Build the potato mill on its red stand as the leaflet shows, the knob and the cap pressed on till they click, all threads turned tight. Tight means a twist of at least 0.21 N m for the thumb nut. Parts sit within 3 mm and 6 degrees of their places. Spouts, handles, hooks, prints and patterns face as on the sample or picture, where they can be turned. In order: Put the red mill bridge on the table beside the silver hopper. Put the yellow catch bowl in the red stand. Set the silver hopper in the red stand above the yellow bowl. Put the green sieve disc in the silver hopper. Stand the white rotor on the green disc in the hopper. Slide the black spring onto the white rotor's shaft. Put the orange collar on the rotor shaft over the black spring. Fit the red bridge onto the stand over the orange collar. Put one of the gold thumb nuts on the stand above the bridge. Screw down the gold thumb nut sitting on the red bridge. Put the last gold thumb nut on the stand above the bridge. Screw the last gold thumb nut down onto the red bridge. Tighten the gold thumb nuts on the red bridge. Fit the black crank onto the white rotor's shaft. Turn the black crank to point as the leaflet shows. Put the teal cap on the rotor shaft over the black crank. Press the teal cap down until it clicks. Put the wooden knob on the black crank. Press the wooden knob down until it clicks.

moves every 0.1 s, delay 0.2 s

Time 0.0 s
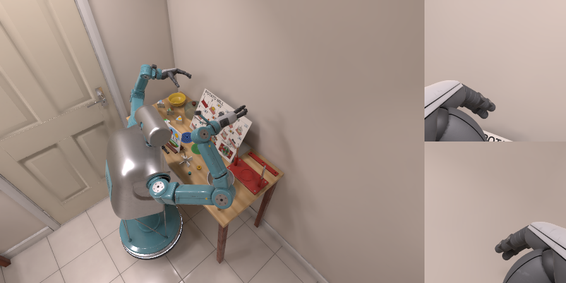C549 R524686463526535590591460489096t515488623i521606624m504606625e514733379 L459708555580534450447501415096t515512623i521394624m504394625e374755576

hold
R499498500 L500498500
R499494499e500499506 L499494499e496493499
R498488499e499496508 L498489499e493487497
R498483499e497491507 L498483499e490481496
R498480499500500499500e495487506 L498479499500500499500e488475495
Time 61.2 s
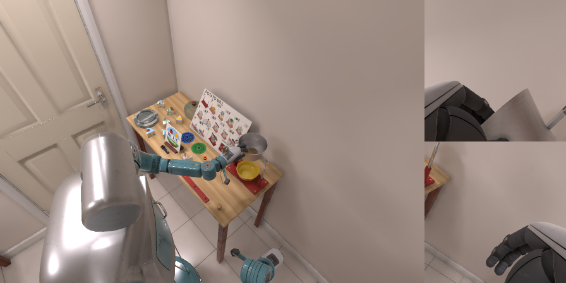C549 R549730309498600501583501555040t516520624i524575625m507575625e504708232 L541736438559563551452578459002t516459622i521443622m505442620e429729418

L498503499501503500500
L498508497502506500500
L498510497502506499500
L498510498501504499500
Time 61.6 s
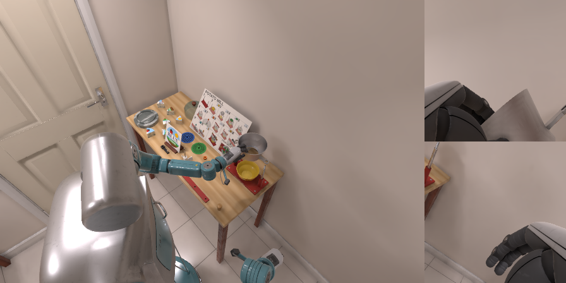C549 R549730309498600501583501555040t516520624i524575625m507575625e504708232 L541736438560563550451578460002t516459622i521443622m505442620e428729418

L499511499
L500511500
L500510500
L500510500
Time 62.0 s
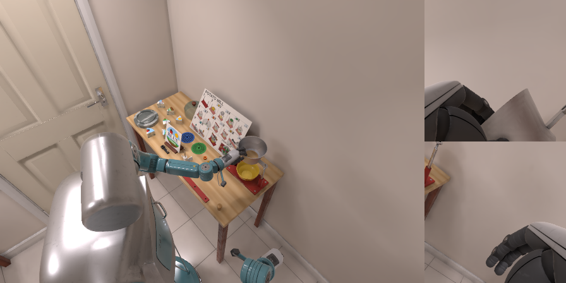C549 R549730309498600501583501555040t516520624i524575625m507575625e504708232 L540741437563562547449578464002t516459622i521443622m505442620e425729419

L500510500
L500510499
L499510499
L499510500
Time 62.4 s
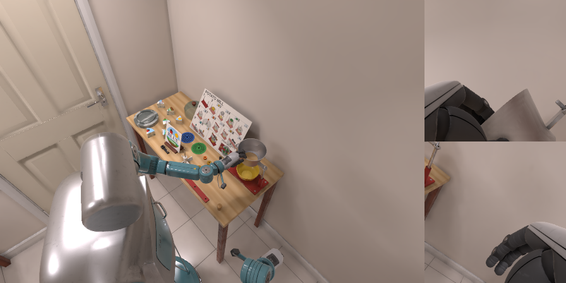C549 R549730309498600501583501555040t516520624i524575625m507575625e504708232 L540746437563562547449578464002t516459622i521443622m505442620e425730417

hold
hold
L500499499
hold
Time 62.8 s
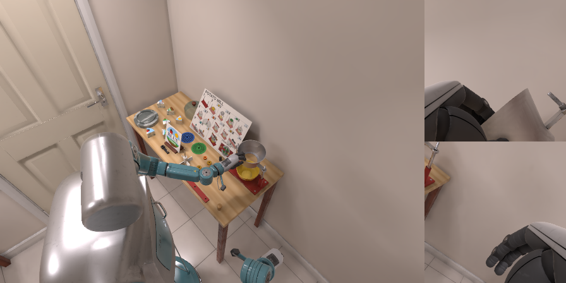C549 R549730309498600501583501555040t516520624i524575625m507575625e504708232 L540750437563562547449578464002t516459622i521443622m505442620e425731415

L500500499
L500505500499500500500
L500511500498500500500
L500514500498499500500e502501499
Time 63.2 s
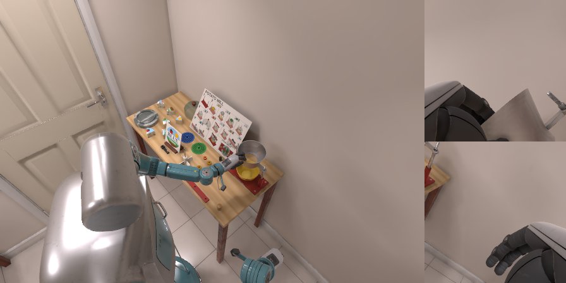C549 R549730309498600501583501555040t516520624i524575625m507575625e504708232 L540751437563562547449578464002t516459622i521443622m505442620e426731415

L500516500
L500517500
L500517500
L500516499
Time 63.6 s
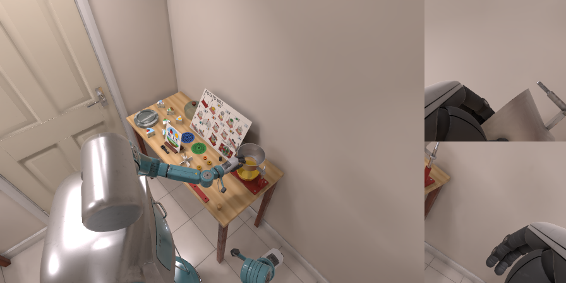C549 R549730309498600501583501555040t516520624i524575625m507575625e505708232 L541757437562564546449577462002t516459622i521443622m505442620e427732415

L500516499500500500500
L499515500
L499513500
L500510499
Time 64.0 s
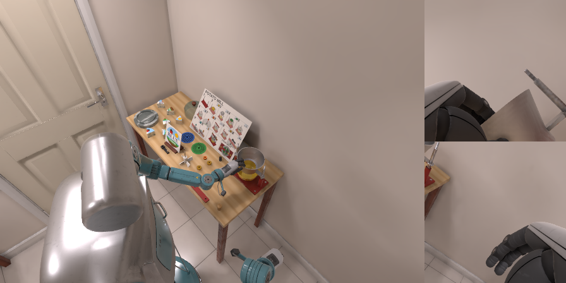C549 R549730309498600501583501555040t516520624i524575625m507575625e505708232 L541765437562564546449577461002t516459622i521443622m505442620e428732412

L500507499
L500504500
hold
hold
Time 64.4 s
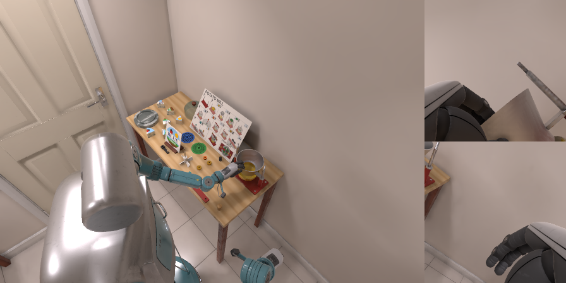C549 R549730309498600501583501555040t516520624i524575625m507575625e505708232 L541769437562564546449577461002t516459622i521443622m505442620e430733411

hold
Lt501494498i500504499m500503499
Lt500499500i500501500m500501500
Lt500501500i500499500m500499500
Lt500502500i500499500m500498500
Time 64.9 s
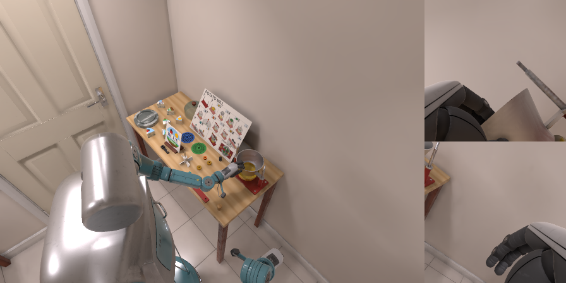C549 R549730309498600501583501555040t516520624i524575625m507575625e505708232 L541769437562564546449577461002t516459622i521443622m505442620e430733411

Lt500502500i500498500m500498500
Lt500502500i500497500m500497500
Lt500513501i501490501m500491502
Lt500514501i501489502m501490503
Li502492502m501492504
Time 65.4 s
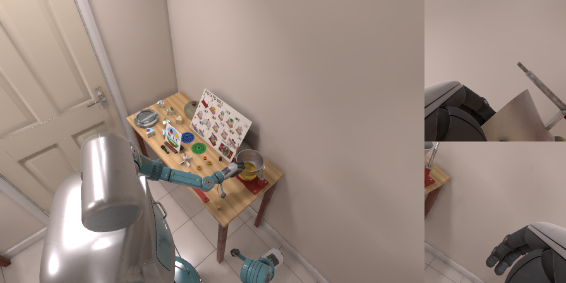C549 R549730309498600501583501555040t516520624i524575625m507575625e505708232 L541769437562564546449577462008t516462623i521440623m505439620e430733411

Lt499506501m501497503
hold
hold
L498493499t500498500i500499500m500499500
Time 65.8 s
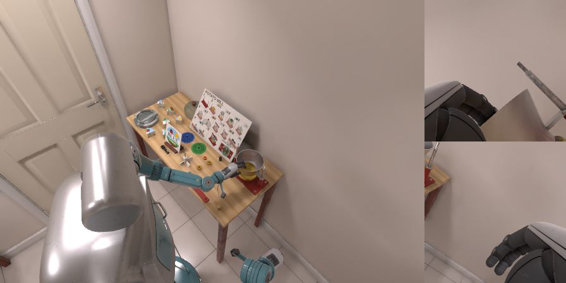C549 R549730309498600501583501555040t516520624i524575625m507575625e505708232 L541769437562564546449577462032t516476624i523429625m506429624e430733411

L494485498499500500500t500493499i500501500m500501500
L488477501498499502500t500498500m500502500
L482473507497497503500t500497499i500501500m500501500
L475481520495493506500t501493498i500503499m500504499e479492515
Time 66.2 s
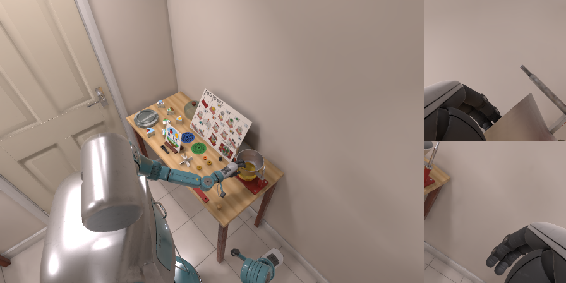C549 R549730309498600501583501555040t516520624i524575625m507575625e505708232 L539766437562564545449577461031t515475624i523429625m506429625e428733412

L470494532492490509500t500501500i500499500m501500500e480489519
L469504537490490509500t500496500i500502500m500502500e482489518
L469511538490490508500t500492499i500504500m500504499e484489516
L469515538490490508500t501488497i500506499m499506498e487488516
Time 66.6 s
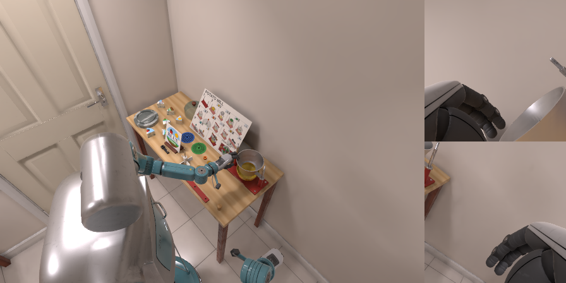C549 R549730309498600501583501555040t516520624i524575625m507575625e504708232 L529759445552573545447569450023t516469623i523431624m506432624e419730418

L470517538489489508500t500507501i500500501m500499501e489488515
L470518538489489507500e491488514
L470519537489490507500
L470518537489490507500m500498500
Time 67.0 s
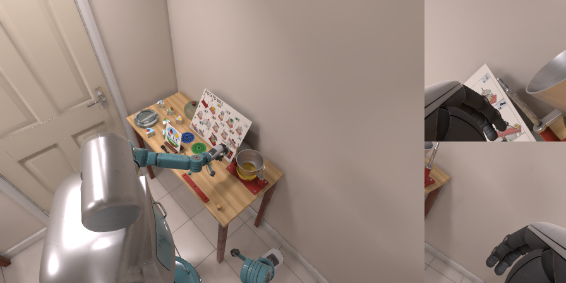C549 R549730309498600501583501555040t516520624i524575625m507575625e504708232 L515765461536585539449553433013t516463622i523435624m506436624e412725425

L470519537489490507500
L470519538488490507500
L471519538488490507500
L471519538489490507500e505487514
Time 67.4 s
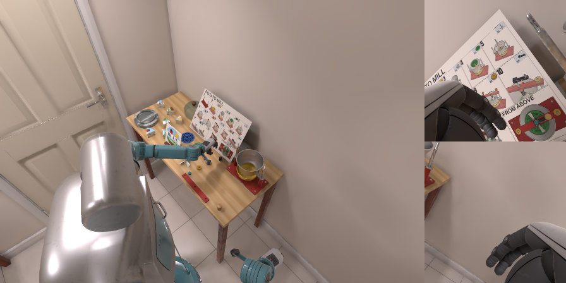C549 R549730309498600501583501555040t516520624i524575625m507575625e504708232 L501774477521593529456535418028t515475624i523432626m506432625e409719430

L471519536490490507500e508487513
L474516533491491506500
L478513528492493505500
L484510519494495504500
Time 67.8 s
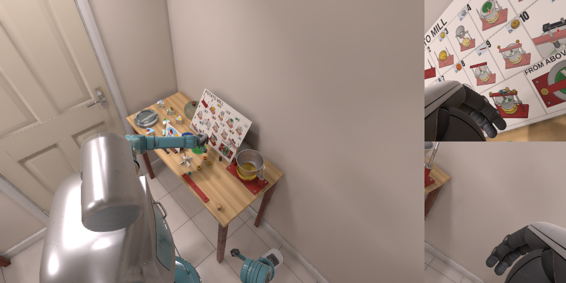C549 R549730309498600501583501555040t516520624i524575625m507575625e504708232 L488782493508599514466516407028t515475624i523432626m506432625e411714436

L490506512496496502500
L495503506
hold
hold
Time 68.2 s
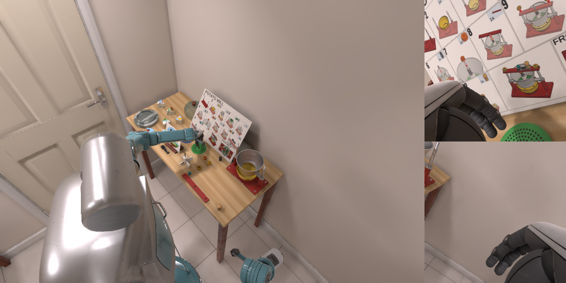C549 R549730309498600501583501555040t516520624i524575625m507575625e504708232 L480787501502600505474505404028t515475624i523432626m506432625e416712439

hold
L500506500500500501500
L500513501
L500518500
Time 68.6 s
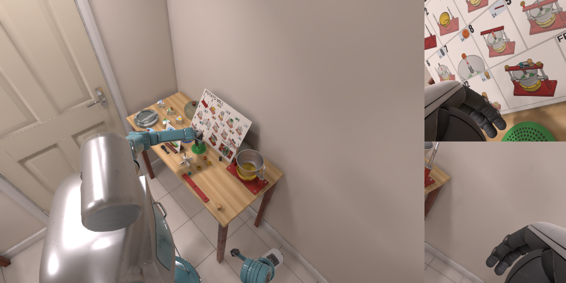C549 R549730309498600501583501555040t516520624i524575625m507575625e504708232 L480787502502600505474505404028t515475624i523432626m506432625e416712439

L500520500
L500517500
L501511500
L501506499
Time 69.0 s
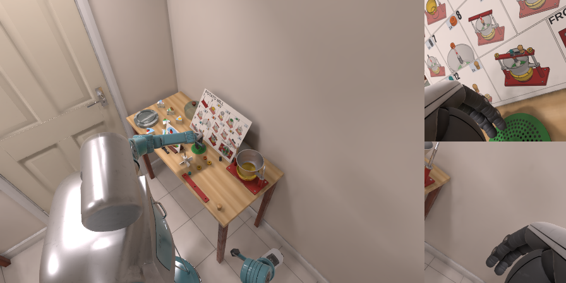C549 R549730309498600501583501555040t516520624i524575625m507575625e504708232 L479795502501600505474505404028t515475624i523432626m506432625e420715436

L500502500
hold
hold
hold
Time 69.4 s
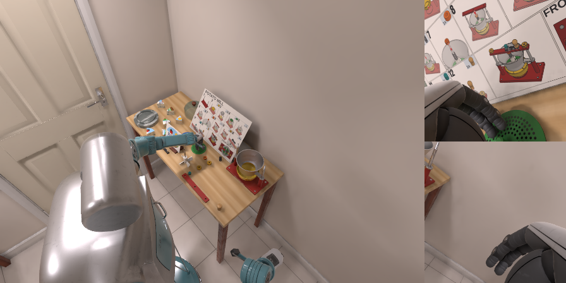C549 R549730309498600501583501555040t516520624i524575625m507575625e504708232 L480797502501600505474505404028t515475624i523432626m506432625e423716435

hold
hold
L499500501
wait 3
Lt500495500i500506500m500504500
hold
Lt500495500i500507499m500504500
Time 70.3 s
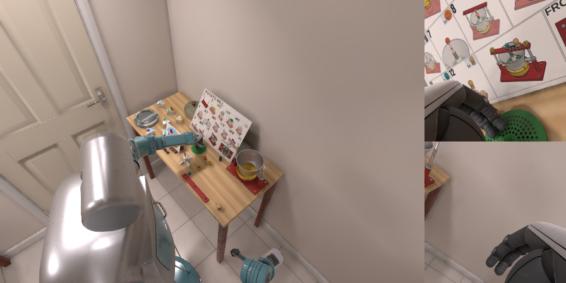C549 R549730309498600501583501555040t516520624i524575625m507575625e504708232 L479797502501600505474505404028t515475624i523432626m506432625e423716435

Lt500496500i500507499m500505500
Lt500496500
Lt500496500i500504500m500505500
Lt500496500m500505500
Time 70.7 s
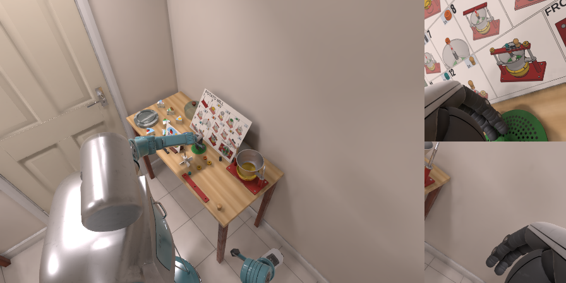C549 R549730309498600501583501555040t516520624i524575625m507575625e504708232 L479797502501600505474505404017t516469624i523440625m506436625e423716435

Lt500496500m500505500
Lt500497499i500501500m500501500
Lt500493498i499504499m500502499
Lt500492497i499505498m500502498
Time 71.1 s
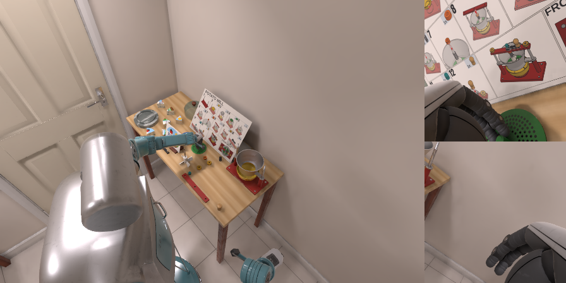C549 R549730309498600501583501555040t516520624i524575625m507575625e504708232 L479797502501600505474505404008t516465625i524443625m506443625e423716435

Lt501491497i499505498m500503498
Lm500503498
Lt501491497i499505498m500504498
Li499506498
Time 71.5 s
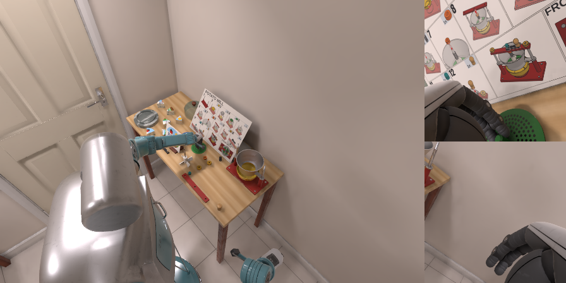C549 R549730309498600501583501555040t516520624i524575625m507575625e504708232 L479797502501600505474505404004t515463624i523444625m506443624e423716435

hold
hold
L501493500
L502485499501500500500
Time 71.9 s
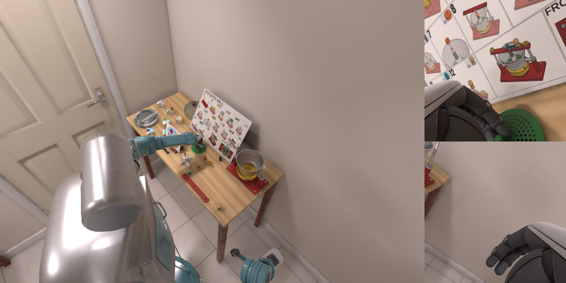C549 R549730309498600501583501555040t516520624i524575625m507575625e504708232 L479797502501600505474505404004t515463624i524445625m506443624e423716435

L505477495504501499500
L510470490507503498500
L516463486511504497500
L521459482514505495500t502490497m499505498e482497501
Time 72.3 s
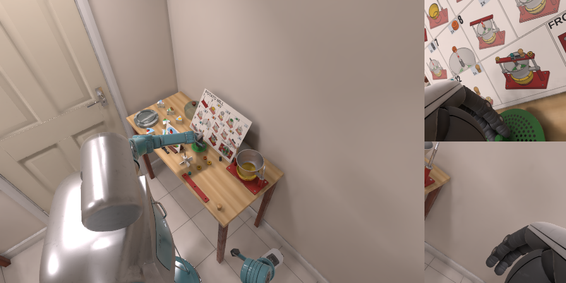C549 R549730309498600501583501555040t516520624i524575625m507575625e504708232 L480792501502600507474508404004t515463624i524445625m506443624e418715436

L523458480516505494500t502488496i499507498m499506498e486499499
L523457480516505494500t502487496
L523458480514505495500
L524458481512506495500i498507497m500506497
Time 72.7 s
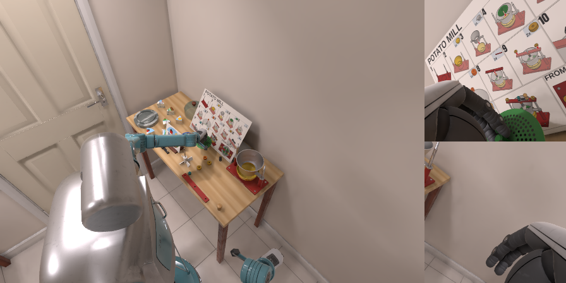C549 R549730309498600501583501555040t516520624i524575625m507575625e504708232 L489774495509596527468528410003t516462623i524445625m506444624e410713437

L525458481509506496500i498508497m500507497
L525459481506506497500e507495506
L527461480504506499500e512494508
L530464478502506499500e518496506
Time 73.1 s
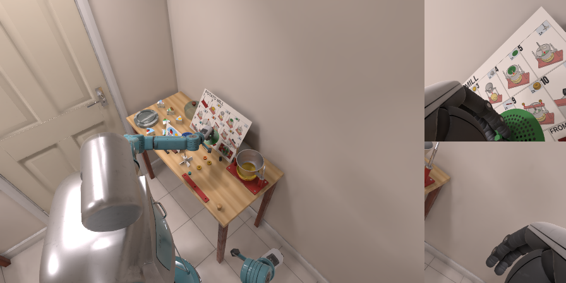C549 R549730309498600501583501555040t516520624i524575625m507575625e504708232 L500755487519589542464546419002t516461624i524446625m506444624e409714436

L533468476500507500500t500491497i498505498m500505498
L536473474500507500500t500494498i498504499m500503499
L538479472500507500500
L540485471500508500500t500494498
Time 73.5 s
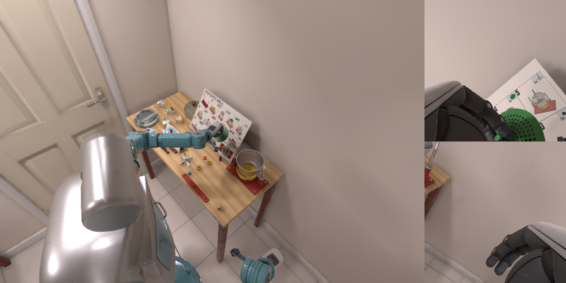C549 R549730309498600501583501555040t516520624i524575625m507575625e504708232 L513739478524587544457550425002t516462624i524447625m506444625e417712438

L542491471499508500500t500495498i499504498
L542498470498508501500
L542505470497508502500t500494498
L541513472495508504500t500490497i499505498m500504498
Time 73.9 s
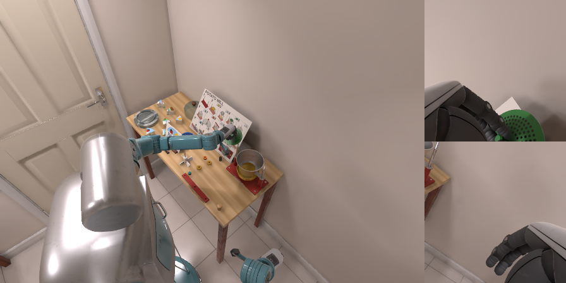C549 R549730309498600501583501555040t516520624i524575625m507575625e504708232 L530733465528587540449549430003t516462624i524446625m506444625e432715435

L536524476492508506500t501487496i498507498m500506498
L529535482490508509500i498507497m500506497e526497490
L519544489489507510500t501487496
L510547496488506511500t501489496i498507497m500505497
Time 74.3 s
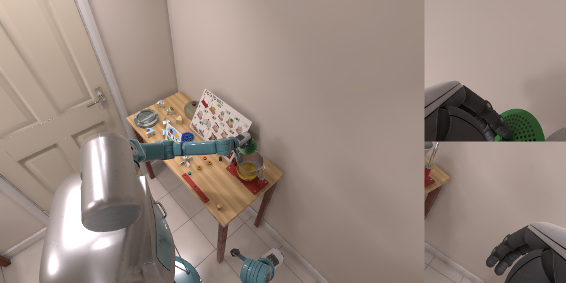C549 R549730309498600501583501555040t516520624i524575625m507575625e504708232 L548738453527591530438540433002t516462624i524446625m506444625e447717428

L504545500488505512500t500490497i499506498m500504498
L502538502489503512500t500491497
L501528502492502509500m500505498
L500517500495502505500t500492497i498505498
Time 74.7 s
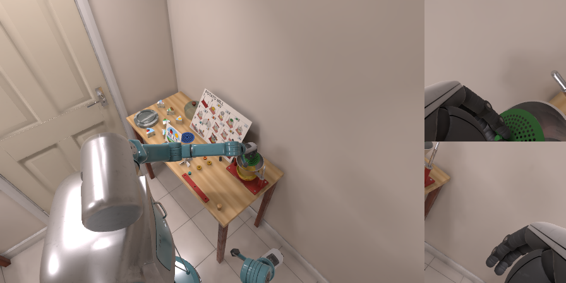C549 R549730309498600501583501555040t516520624i524575625m507575625e505708232 L553758449512599512427517434002t516462624i524446625m506444625e456715424

L499508500t500495499i498504499m501503499
Lt500496499i499503499m501502499
L500500500t500496499
Lt500497499i499502499
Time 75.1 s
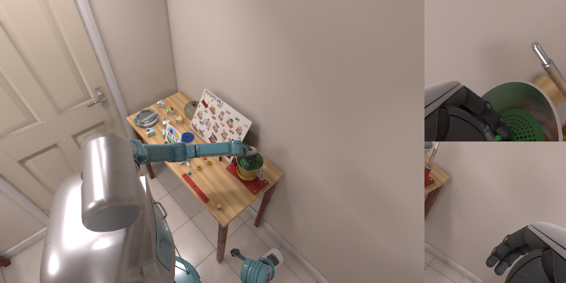C549 R549730309498600501583501555040t516520624i524575625m507575625e505708232 L553767449504600503424505435002t515462624i524446625m506444625e460714423

Lm500501499
hold
L500500500t500497499m500501500
L500502499t500496499m500503499
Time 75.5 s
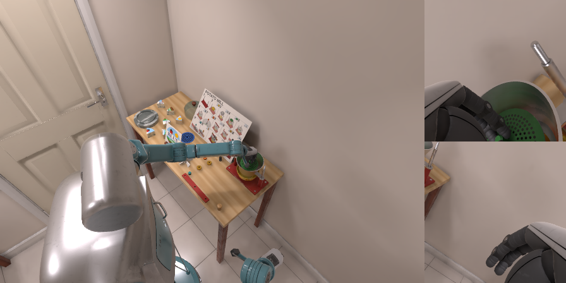C549 R549730309498600501583501555040t516520624i524575625m507575625e505708232 L553767449504600503424505435004t515463624i524446625m507443625e460714422

L500505498500500501500t501495499i499503499m500504499
L500506498
L500505499m500503499
L500505499t500496499m500502499
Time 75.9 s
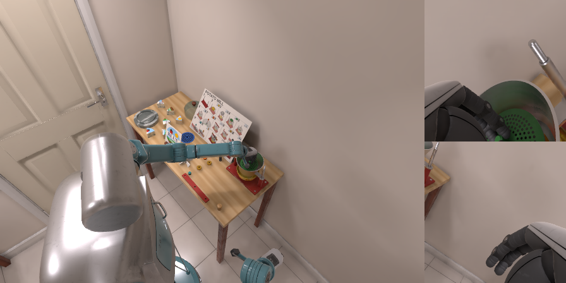C549 R549730309498600501583501555040t516520624i524575625m507575625e505708232 L553768449503600503424504435004t515463624i523446625m506443625e460714422

L500506499t500497499i500502499m500501499
L500506500
L499506500t500498499
L500505500t500497499
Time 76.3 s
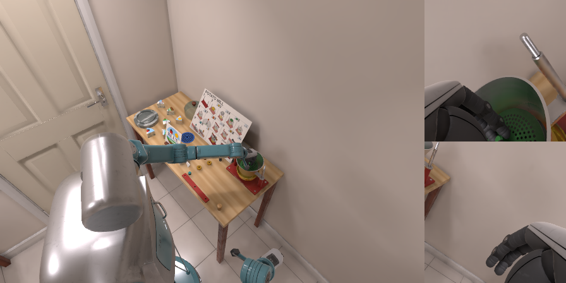C549 R549730309498600501583501555040t516520624i524575625m507575625e505708232 L553770448503600503424504435004t515463624i524446625m507443625e461714421

L500505500m500503499
L500505500t501494498i499503499m500504499
L500506500t501493498
L500506500
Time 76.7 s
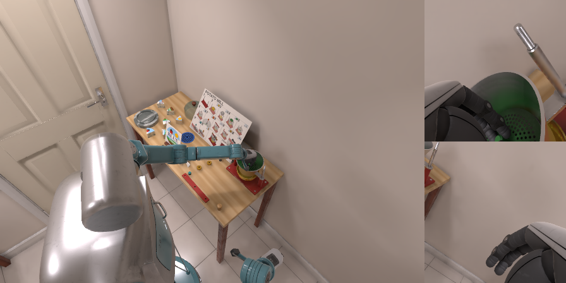C549 R549730309498600501583501555040t516520624i524575625m507575625e505708232 L553773448503600503424504435004t515463624i524446625m507443625e461715420

L500505500
L500505500t501495499
L500503500
Lt500496499m500503499
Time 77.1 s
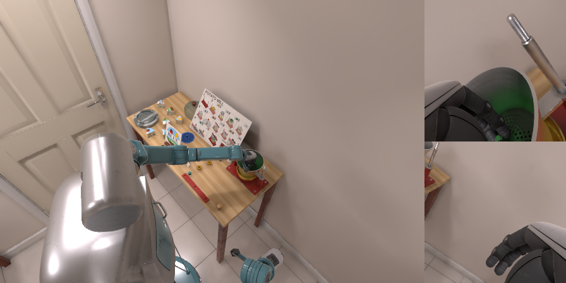C549 R549730309498600501583501555040t516520624i524575625m507575625e505708232 L553775448503600503424504435003t516462624i524446625m507443625e462715420

Lm500502499
Lt500497499i499502499
Lt500498499m500501499
Lt500499500i500501500m500501500
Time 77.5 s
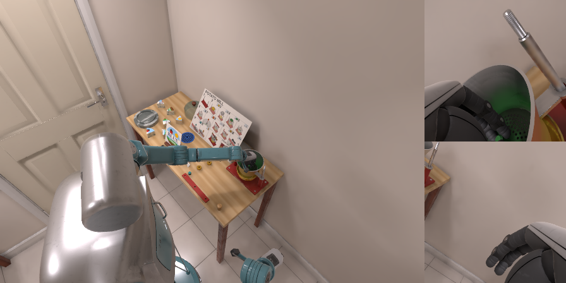C549 R549730309498600501583501555040t516520624i524575625m507575625e505708232 L553776448503600503424504435003t516463624i524446625m507443625e462715419

L500499500t500501500i500499500m500499500
Li500499500m500499500
L500498500t500502500i500498500m500498500
Lt500502500i500497500m500497500
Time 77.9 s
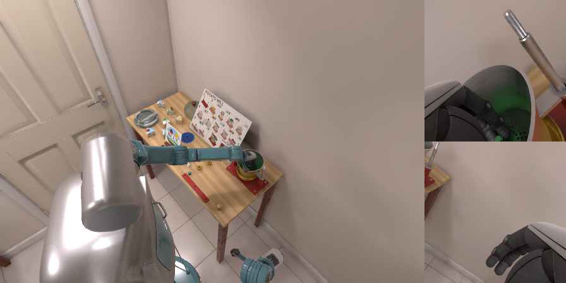C549 R549730309498600501583501555040t516520624i524575625m507575625e505708232 L553776448503600503424504435006t516464625i524445625m507442626e462715419

Lt500506500i500493500m500494500
Lt500508500i500490500m500492500
Lm500494500
hold
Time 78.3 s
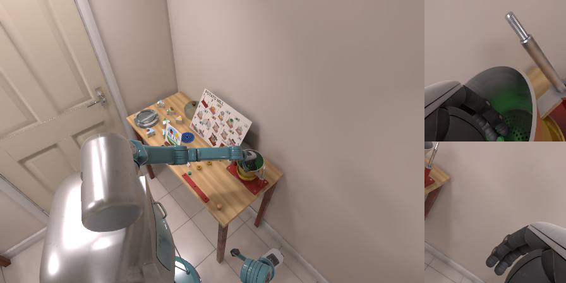C549 R549730309498600501583501555040t516520624i524575625m507575625e505708232 L553775448503600503424504435014t515468625i524441625m507438625e462715419

Li500498500
L500498500t500502500i500497500m500498500
L500492500t500503500i500497500m500497500
L498484501m500498500
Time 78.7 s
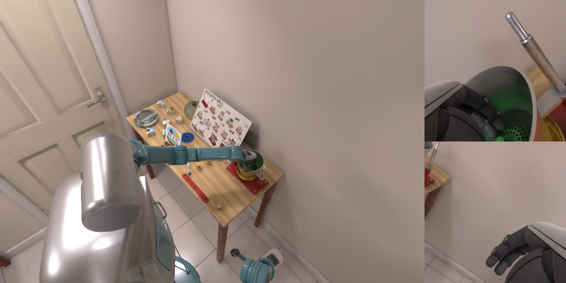C549 R549730309498600501583501555040t516520624i524575625m507575625e505708232 L553775448503600503424504435025t515473625i524434625m507433625e462715419

L493474502500501500500
L488466503500503500500
L483460505500505500500e478493524
L479457506500507500500e475489527
